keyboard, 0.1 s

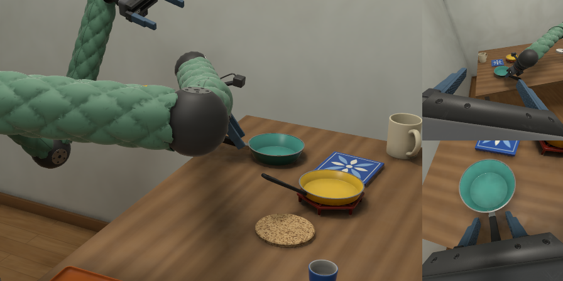R 73 681 1569, 54 84 -2, -3 -1 -100, 56. L -118 431 1828, 81 23 -53, -58 32 -75, 110. Camera 729, 0 40 92, 100 0 0

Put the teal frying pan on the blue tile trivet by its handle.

R> d1 f4
